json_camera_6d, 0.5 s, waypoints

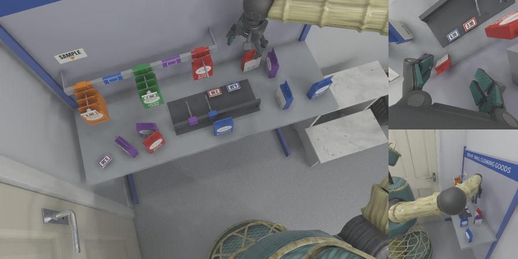R 174 -288 1055, 0 22 98, -86 -49 11, 90. Camera 1115, -5 -34 -94
{"arm": {"position": [0.174, -0.288, 1.055], "rotation": [-0.507, 0.841, -0.185, -0.862, -0.495, 0.112], "gripper": 0.090}}

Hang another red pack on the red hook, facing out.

{"arm": {"position": [0.211, -0.309, 1.120], "rotation": [0.243, 0.948, -0.206, -0.970, 0.238, -0.051], "gripper": 0.090}}
